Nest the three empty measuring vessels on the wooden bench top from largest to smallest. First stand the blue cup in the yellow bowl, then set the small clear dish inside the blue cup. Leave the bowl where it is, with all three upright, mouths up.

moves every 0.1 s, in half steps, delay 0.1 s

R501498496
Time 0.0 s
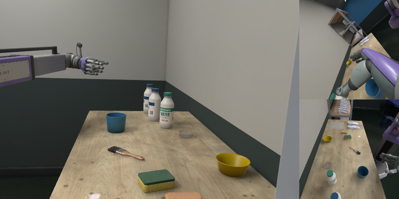C510 R442516563600508498498505400093t515490622i521603619m504605623r487605619l472601598e387515567

Rt500498500i500502499
Rt500491498i500510495m500506497r500503499
Rt498483493i500518489m500515491r500509495l499506496
Rt500479488i500522484m500523485r500520487l499511492
Rt501482486m500521484r500520485l498517485
Rt499490490i500507492m500512489r500515488l498515485
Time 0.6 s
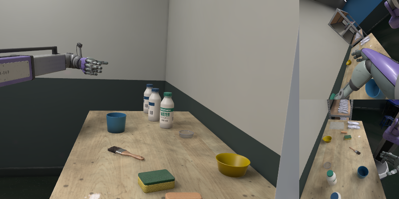C510 R442516563600508498498505400093t514474616i521621609m504620614r487615614l471607595e387515567

Rt501496495i500504495m500505494r500505494
Rt500498497r500505495l499504494
Ri499500500m500499501r500501499
R503504495500498502500t500503501i500494505m500495505r500494505l502496505
R505512493499496504500t500507504i500491508m500491507r500489509l503492509
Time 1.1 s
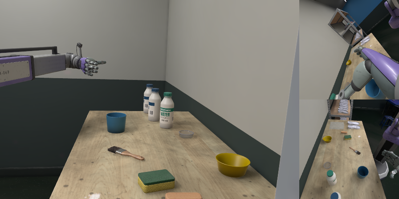C510 R442516563600508498498505400093t515463605i521630600m504632603r487631601l469622579e387515567

R509528486496490509500t500509508i500489509m500489509r500488510l503490511
R514546478495484515500t500510508i500489508m500489508r500493506l501496504
R518562471494478520500t500511507i500495504m500495504r500496503l500497503
R521572468493474524500t500505503i500496503m500495503r500497502l500498502
R523574468491472525500m500497502
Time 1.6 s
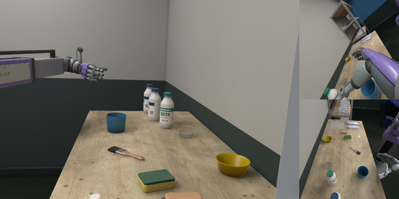C510 R444526560598518509508502400093t515475615i521615612m504618615r487618612l471613589e387520559

R523576466491472525500t500500499
R523576466492474527500t500502500
R521576468492474527500t500502501i500498501
R522576470492474527500t500507503i500496502m500497501
R524572470491474525500t500501500i500499500m500501500
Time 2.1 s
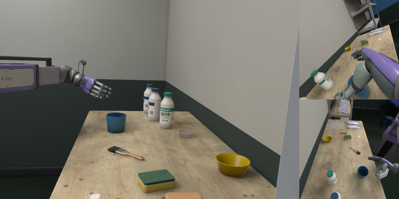C510 R450547553587540529532498405093t515480617i521613613m504615617r487616614l472611591e389529540

R522566472493476522500t500499499i500502499m500501500
R517552476494480518500
R511536483497488513500
R508520488498494509500
R503508495499496504500
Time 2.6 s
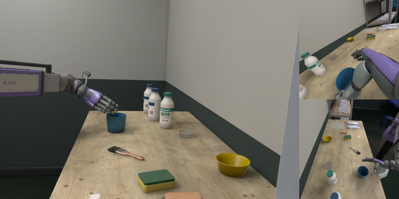C510 R454563548572556541550500413093t515480617i521614613m504615617r487616614l472611591e394535527

R502502498
hold
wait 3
R501498496
R501496496
hold
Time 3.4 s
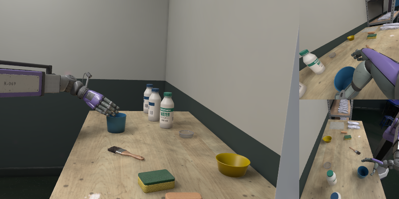C510 R455564547570557542551500414093t515480616i521614613m504615617r487616614l472611591e394536526

hold
R502500498r500499501
R504510499t500501501i500499500r500498501l500498502
R509522502t500505502i500497501m500498500
R516538507t500501500i500499501m500499501l500499501
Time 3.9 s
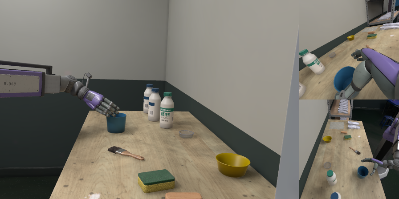C510 R455566547570557542551500414093t515481617i521613613m504615617r488614614l472610592e395536525

R519550510t500501500i500501500r500498502l500498502
R519550510t500506502i500498501m500498501r500496503l500496503
R514542507t500501501i500498501m500498501r500498501l500498501
R509526504t500502502i500496503m500495503r500495502l500496503
R506514501t500501502r500493503l500495503
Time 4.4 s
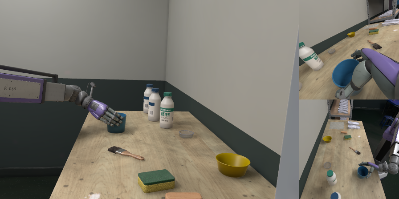C510 R459577550570557542551500414093t515485619i521611615m504612618r488611617l472606595e398546529

Ri500496503m500496503r500495503
Rt500502501i500494503m500495502r500496501l500496503
R500498498t500504502i500493503m500495502r500495500l500498501
Rt500504501i500494502m500495501
Rt500499499i500499500r500496500l500498501
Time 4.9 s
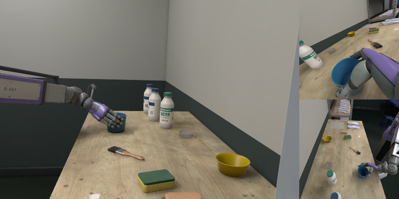C510 R460578550570557542551500414093t515488621i521604619m504605622r488602620l472600599e399547529

Rm500495500r500495500l500497502
Ri500502499m500494500r500495500
Ri500502499m500494500r500496500l500501500
Ri500502499m500494500r500496500l500499501
Rm500494500r500496500l500497502
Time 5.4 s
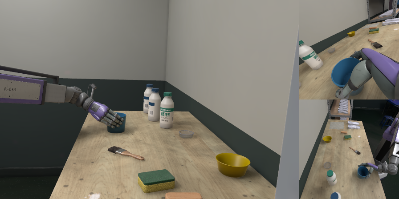C510 R460579550570557542551500414093t515487620i521605618m504597623r488595620l472598600e399547529

Ri500501500m500494500r500496500
Ri500501500m500495500r500496500l500496502
Rm500499500r499500500l500499501
Rt500508502i500497501m500499500r500504500
R502496498t500516503i500493502m500497500
R503486495t501518503i500491502m500494500
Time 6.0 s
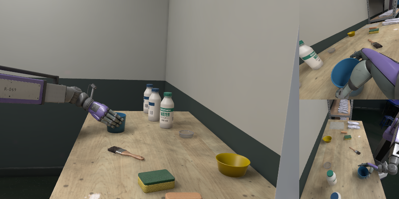C510 R460579550570557542551500414093t515488620i521606618m504592623r487592620l472594602e399547529

R508472492500502500500t500513502m500491500
R520448481500504500500t500516503i500491503m500485499r500497500l501498501
R533432466500506500500i500493503r500496500l501497501
R551436447500506500500
R567454433500506500500m501488500
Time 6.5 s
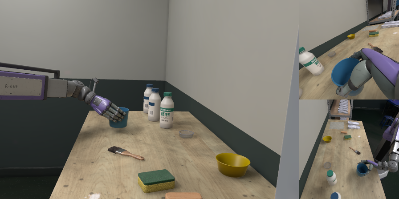C510 R464569547571558540549500413090t515491622i521600620m503592623r488592620l472592603e402539527

R581474422500506498500
R582490420500506498500
R582498420
R582500420500504500500
R584502417500506500500
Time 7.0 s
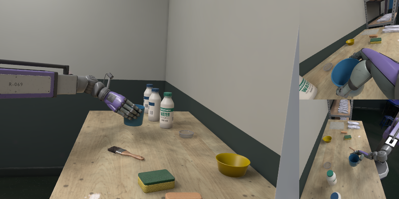C510 R484563528573558537545500411090t515491622i522600620m503591623r488591620l473591603e418534513

R582502418
R582500420500506498500t499519503i499493502m501489499
R582500420
R584500419500506500500
R584500419
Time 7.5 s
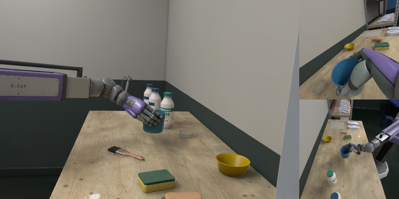C510 R506563507574558534542500409090t515491622i522600620m503591623r488591620l473591603e437535498

R584500419500506500500
R582502420500506498500
R582502420
R584500417500504500500
R582500420500506500500
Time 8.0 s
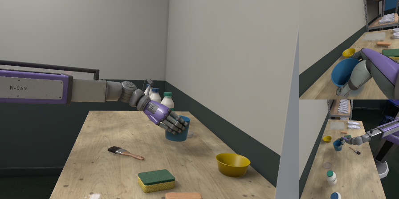C510 R528564486576558531538500408090t514491622i522600620m503591623r488591620l473591603e456535483

R582500420500506500500
R583502422500506498500
R582500420
R582502420500504500500
R581500422500506500500
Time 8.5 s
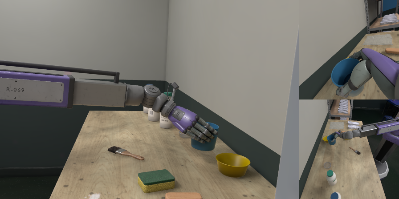C510 R550564466577558528534500406090t514491622i522600620m503591623r488591620l473591603e476536468

R573500432t499518503i498494502m502489499
R561500443500504500500
R542500458
R527500473
R512498489
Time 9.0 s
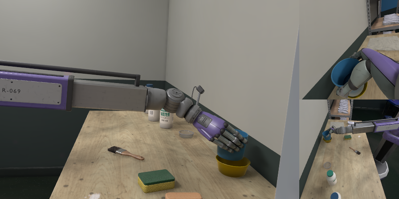C510 R567564449577558526531500405090t514491622i521600620m504591623r488591620l473591603e493536456

hold
hold
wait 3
R496498501
hold
R496498501
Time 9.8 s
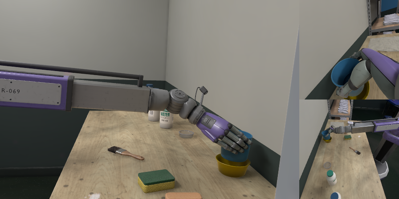C510 R569564448577558525531500405090t514491622i521600620m504591623r488591620l473591603e495536455

hold
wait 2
R498502498500500498500
R498506498t500517502
R496510501
R496510501
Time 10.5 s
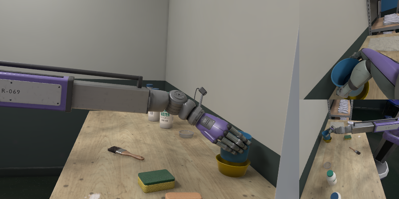C510 R568565448578557525531500405090t514491622i521600620m504591623r488591620l473591603e494537455

R496510501500500498500
R498508498
R498508498
R498510498
R496510501
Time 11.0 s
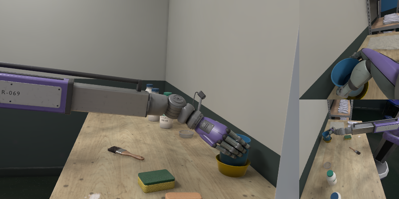C510 R568568448578557525531499405090t515491622i521600620m504591623r488591620l473591603e494540455

R498510500
R498510500
R498510498
R498508498
R498508498
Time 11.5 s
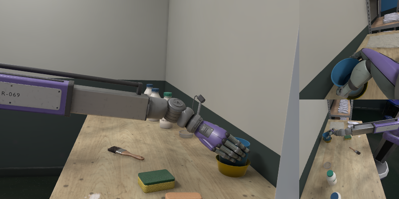C510 R568572448578557525531499405090t515491622i521600620m504591623r488591620l473591603e494543455

R500510500
R500508500
R498498500
hold
Rt497516502
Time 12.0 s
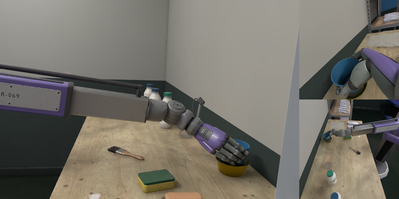C510 R568573448578557525531499405090t516491622i521600620m504591623r488591620l473591603e494544455

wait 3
Rt498514502m501491499
Rt499506501i499498501m501496500
Rt500499500i500501500m500501500r500501500
Rl500501500
Rt500499500r500501500
Rt500499500i499500500m500501500r500502500l500501499
Rt500498499i500501499m500502500r500503500l500502499
Rt500496498i500504498m500504500r500504500l500503498
Rm500503500
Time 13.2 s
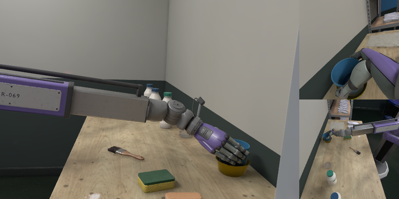C510 R568573448578557525531499405093t515488621i521603619m504595623r488594620l472593603e494544455

Rt500498499i500502499m500503500r500503500l500503499
Rm500507500r500507500l500505497
R496490499t500497498i500503498m500513497r500512498l500509495
R491482498t498495497i500505497m500514495r500515495
R483466498t499497498l500505497
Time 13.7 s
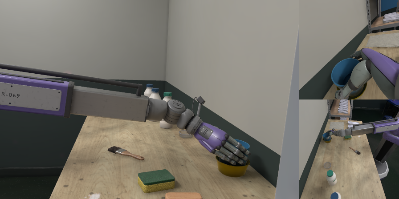C510 R567572448578557525531499405093t515484619i521608617m504606622r488605619l472602598e494544455

R474450502l500504497
R468444513t501501500l499504497
R465448525500500498500t501501501l499504497
R469464526
R480478519
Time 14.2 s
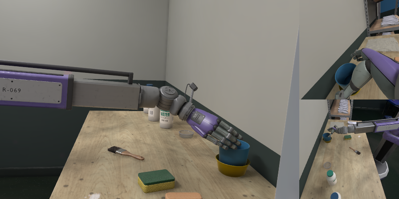C510 R560561451579556525531499405093t515482618i521611615m504613619r488613615l472608594e487534457

R490488510
hold
hold
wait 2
Rt500501500i501498501m500499500r500496502
Rt500504502i502496503m501497502r500472505l500489506
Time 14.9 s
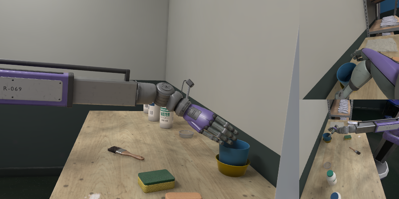C510 R559559453579556525531499405093t515482618i521611615m504613619r488613615l471609593e484532459

Rt500506504i502494504m502494504r501440494l503458510
Rt501507503i502494503m502493504r502432473l507435494
Rt500505502r503450462l509441475
Rr502476469l505465469
Rl505487479
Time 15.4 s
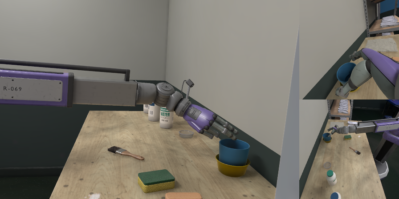C510 R559559453579556525531499405093t515490622i524604619m506605623r490536589l478539586e484532459

Rr501497493l503497494
R498498502498500500500t500503500i500498501m500497500l502499497
R498500511496496501500t500507500i500495502m500494500
R498502525493490504500t500510500i500492503m500491500
R495506542487482505500t500511500i500490503m500490500r500500499
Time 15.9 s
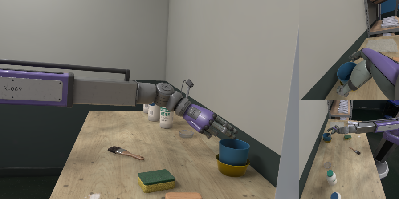C510 R558559455578557525533497406090t515495622i524600620m506601623r491531579l482532571e484532460

R494508555481476506500t500511500i500490502m500489500
R493510561478474509500t500511500i500489501m500489500
R494510563478472509500t500510500i500489501m500489500
R496510563478470509500t500507500i500489500m500489500
R495508561477470507500t500506500i500489500m500489500
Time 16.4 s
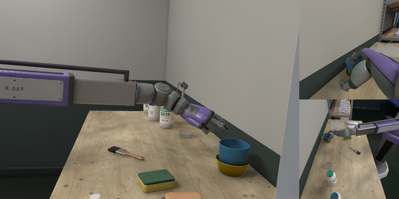C510 R557562470567568530553484417057t515512622i524583623m506584623r491531578l482532571e483533467

R494508563477470507500t500505500i500497500m500495500
R493508561478472509500t500506500i500497500m500495500
R495508559478472509500t500499500m500499500
R495508559478470509500t500501499i499494500m500495499r500500498l501500499
R495508559478470509500t500498500i500498500m500499500r500500499l501500500
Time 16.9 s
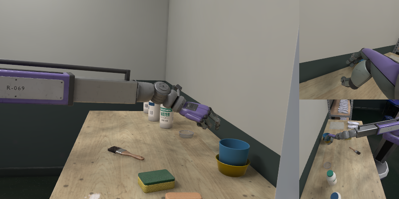C510 R555565486554579530574473438043t515517622i524575623m506575623r491531578l482532571e483533475

R495508561479470509500t500502500
R495508561479472509500t500502500i500500499m501500500
R495510559477472507500t500509498i499496499m500496499r500499498l501500498
R495510559477470507500t500502500i500501500m500501500r499500500l501500500
R495510561478470509500t500501500r500500501l500500501
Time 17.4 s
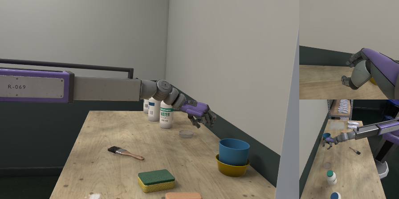C510 R554569502540588525589469466034t515522621i523571622m506571622r491531577l482532570e485532483

R495508561478470509500r500500501
R493510561478472509500
R494510563478472509500
R494508565478472509500
R494510565478470509500
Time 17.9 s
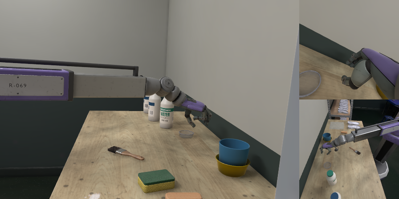C510 R552572518527595514596473496038t515522622i524574623m506574623r491531579l481532571e489531495

R493512567479470509500
R494516565479472507500
R495520561477472507500
R495528559478472509500
R495530550481474508500
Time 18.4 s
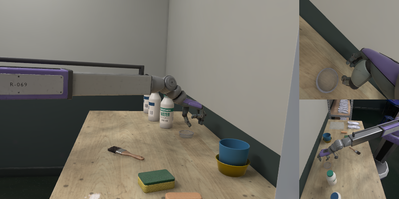C510 R551577534518598499595483526038t515522622i524574623m506574623r491531579l481532571e494531509

R494528538485480506500
R495520524491486504500
R497512513495492503500
R499504504
R498500500498498500500
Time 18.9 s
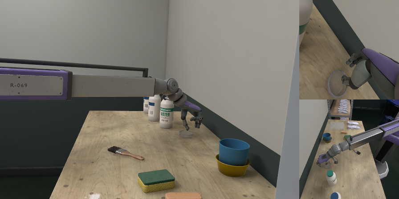C510 R550583542514599491591491541038t515522622i524574623m506574623r491531579l481532571e498534518

hold
R500498498
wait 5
R499498496t500502500i500498500m500497500
R499502496502500500500t500505500i500496500m500495500
R497508497m500495500
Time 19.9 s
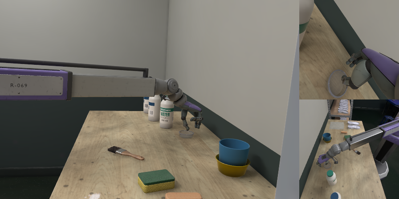C510 R550584542514599491591491541035t515522622i524573623m506572623r491531579l481532571e498534518

R498510498t500504500i500496500m500496500
R498508498t500501500i500499500m500499500r500500499
R498508498t500506499i499497500m500497499r500500497l501500498
R498508498t500501500i500499500m500498500r500500499l501501500
R498508498t500503500i500496500m500496500
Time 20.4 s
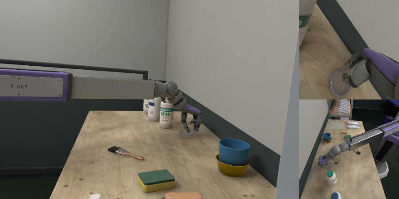C510 R549587542514599491591490541024t516529621i523568623m506567622r491531577l482532570e498537517

R498508498t499502501i500496500m500496501r500500501
R500510498i500496500m500496500
R500510498t500504500i500496500m500495500
R498510498t500505500i500496500m500495500
R498508498t500505500i500496499m500495500
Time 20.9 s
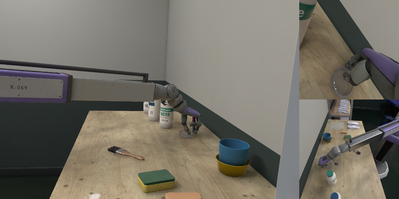C510 R550590542514599491591490541014t515532622i524563623m506561623r491531578l482533570e498539517

R500496498i500496499m500495500
Rt501503501m500495500
Rt500503500i501500500m500495500
Rt500505500i500501500m500496500
Rt500500499m500499500
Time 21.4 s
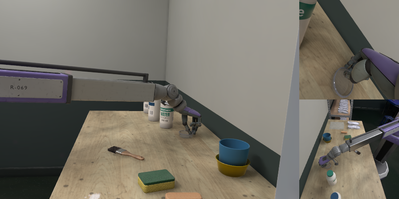C510 R550590542514599491591490541003t515538622i524559622m506554623r491531578l482533570e498540517

Rm500500499
Ri500502501
Rt501507498i500503500m500496498r500500499
Rt501513496i499499500m500493498r500499496l501499497
Rt502518493i499495498m499490496
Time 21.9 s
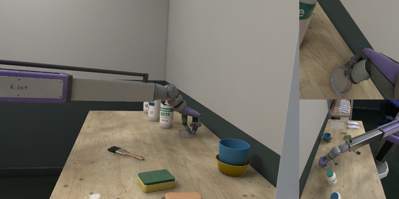C510 R550590542514599491591490541002t515540621i524562623m506553623r491531578l482533570e498540517

Rt501514494i499494498r500499496l502499496
Rm499490495r500499496l502500496
Rr500499496l502500496
Rr500499496l501499496
Rt500513495r500499496l500499496
R498494498
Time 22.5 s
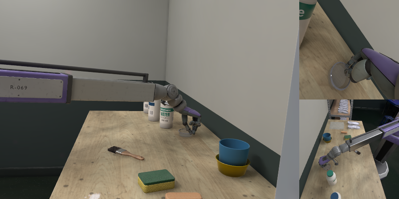C510 R550590542514599491591490541000t516542621i523560622m507552623r492529572l484531563e498540517

R498482498r500499496l500500497
R499464496502502498500r500499496l501500497
R499440488501506496500
R502426475501510494500t499513494i500496499m498490494r500500496
R510432446500512492500
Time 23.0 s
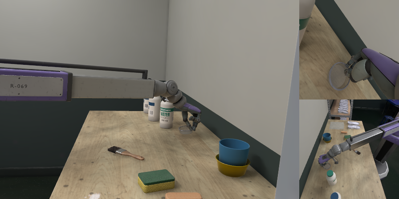C510 R550583541515598492591489539000t516542621i523560622m507552623r492528567l484530558e497534517

R516448418502514491500
R520458399502516489500
R521462395501518487500
R521462395501518487500
R522462392501518487500
